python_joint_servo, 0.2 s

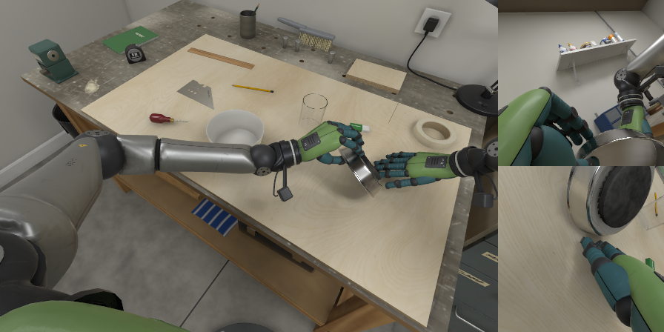R joints 58 35 -60 66 87 -67 -70, 637 -209 861, 16 -12 -98, 7 99 -11, 29, tips 55 104 74, 27 143 97, 4 153 102, -17 145 98, -40 122 85. L joints 53 37 -83 94 62 25 -2, 574 -35 992, 49 -76 -43, -23 36 -90, 20, tips 15 -18 124, 21 -52 125, 4 -53 125, -13 -53 122, -28 -56 109. Camera 118 31 1444, 55 25 -79, 41 -91 0
right.servo_j([1.007, 0.606, -1.054, 1.145, 1.517, -1.166, -1.230])
right.gripper.move(0.029)
right.move_thumb(0.055, 0.104, 0.074)
right.move_index(0.027, 0.143, 0.097)
right.move_middle(0.004, 0.153, 0.102)
right.move_ring(-0.017, 0.145, 0.098)
right.move_little(-0.040, 0.122, 0.085)
left.servo_j([0.933, 0.650, -1.453, 1.633, 1.081, 0.433, -0.038])
left.gripper.move(0.020)
left.move_thumb(0.015, -0.018, 0.124)
left.move_index(0.021, -0.052, 0.125)
left.move_middle(0.004, -0.053, 0.125)
left.move_ring(-0.013, -0.053, 0.122)
left.move_little(-0.028, -0.056, 0.109)

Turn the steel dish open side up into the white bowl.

right.servo_j([1.009, 0.604, -1.058, 1.144, 1.510, -1.168, -1.226])
right.gripper.move(0.028)
right.move_middle(0.006, 0.150, 0.105)
right.move_little(-0.040, 0.123, 0.085)
left.servo_j([0.934, 0.649, -1.453, 1.633, 1.082, 0.432, -0.038])
left.gripper.move(0.000)
left.move_thumb(0.018, -0.047, 0.117)
left.move_index(0.020, -0.039, 0.119)
left.move_middle(0.005, -0.048, 0.122)
left.move_ring(-0.013, -0.049, 0.122)
left.move_little(-0.028, -0.051, 0.109)
